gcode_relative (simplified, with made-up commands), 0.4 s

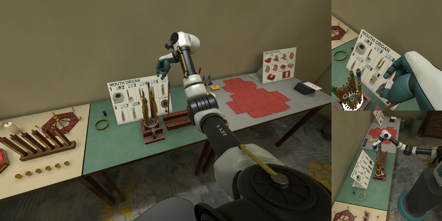R 641 -373 381, -2 38 -92, 100 9 1, 10, tips 15 29 124, 16 64 126, 7 44 74, -10 40 65, -22 39 59. Base. Head -32 44. Camera 63 -47 762, 61 -38 -70, -53 -85 0

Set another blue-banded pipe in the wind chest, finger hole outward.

G91 G1 X-5.1 Y-55.4 Z-24.4 A5.9 B1.3 C-5.1 S9.4
M100 (ring) -0.1 0.0 1.1
